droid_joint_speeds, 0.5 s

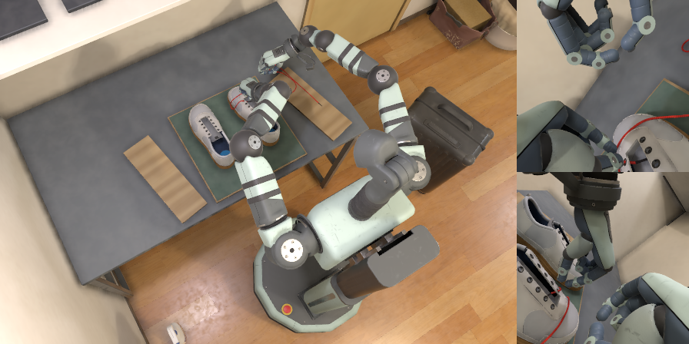R joints 102 24 65 51 24 -53 -101, 644 -91 920, 4 30 -95, 25 92 30, 0, tips 15 31 90, 16 48 92, 6 36 63, -8 34 56. L joints 110 -2 67 70 67 15 -17, 616 -6 884, 8 9 -99, -100 -3 -8, 0, tips 12 -33 104, 14 -46 105, 5 -37 60, -8 -34 54. Torso joints 640. Base. Camera -35 455 2260, 26 -23 -94, -52 -85 6

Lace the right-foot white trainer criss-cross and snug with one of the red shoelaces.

[0.00, 0.00, 0.00, 0.00, 0.00, 0.00, 0.00, 1.00, 0.000, 0.000, 0.000, 0.000, 0.000, 0.000, 0.000, 0.000, 0.000, 0.000, 0.000, 0.000, -0.08, -0.55, -0.31, -0.55, 0.22, -0.10, -0.31, 0.96, 0.000, 0.002, 0.000, 0.000, -0.003, 0.000, 0.000, 0.000, 0.002, 0.000, 0.000, 0.000, 0.000, 0.000, 0.000, 0.000]
